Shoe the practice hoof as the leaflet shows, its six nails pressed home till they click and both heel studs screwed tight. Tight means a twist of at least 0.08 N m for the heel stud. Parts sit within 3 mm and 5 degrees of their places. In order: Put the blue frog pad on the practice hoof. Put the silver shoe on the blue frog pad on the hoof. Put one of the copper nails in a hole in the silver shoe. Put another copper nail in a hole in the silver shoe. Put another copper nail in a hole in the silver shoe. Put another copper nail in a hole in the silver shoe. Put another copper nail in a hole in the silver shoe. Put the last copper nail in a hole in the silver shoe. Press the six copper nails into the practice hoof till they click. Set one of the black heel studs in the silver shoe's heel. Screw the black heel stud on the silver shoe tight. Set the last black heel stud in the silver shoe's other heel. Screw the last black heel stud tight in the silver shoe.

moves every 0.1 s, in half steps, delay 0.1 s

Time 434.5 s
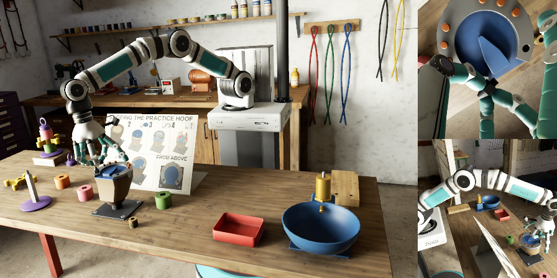C519 R398599506511599496468499405012t500483632i589471645m508512632r493509633l411471645e467513572

R545486487506494533500i503499498
R548490485506492535500l498499499
R548490485507492537500r501497498
R547492486507492537500r501498499
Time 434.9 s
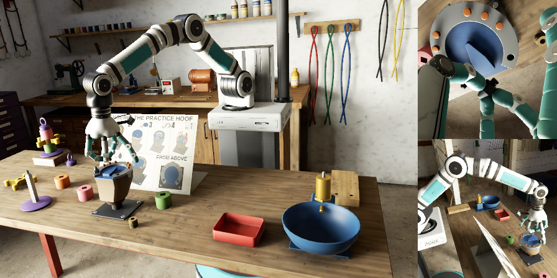C519 R407596503488599500473496404012t500483632i592470643m508512632r493509633l408470644e479501573

R548492485507492537500m499497498
R547492486508494536500t500503498i501500500
R541496488508494536500l499500500
R529502492507496537500
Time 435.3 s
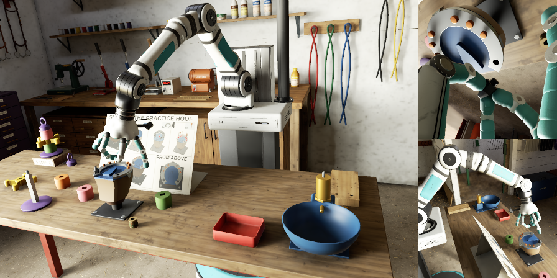C519 R416595500461592504479496402012t500483632i593470643m508512632r493509633l407470643e492493573

R518506497507498537500
R507508500504500537500
R498512501504500537500
R495512503504500537500r500497498l499500499
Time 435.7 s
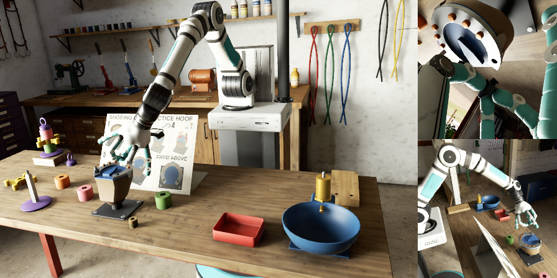C519 R419596499437577507482494402012t500483632i594470643m508512632r493509633l406469643e498492571

R495514503504500537500
R495514503504500537500
R494514502504500537500
R491516501502500533500
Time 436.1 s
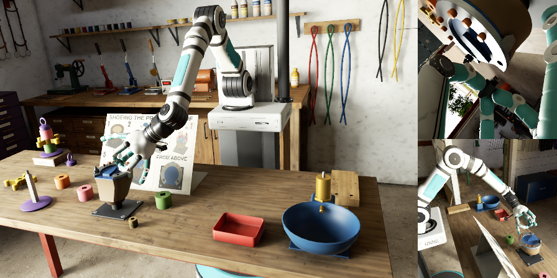C519 R417599499418557509484493402012t500483632i593470643m508512632r493509633l406469643e500496565

R485520503501500526500
R479518505500500514500
R479516505501500504500
R486508505
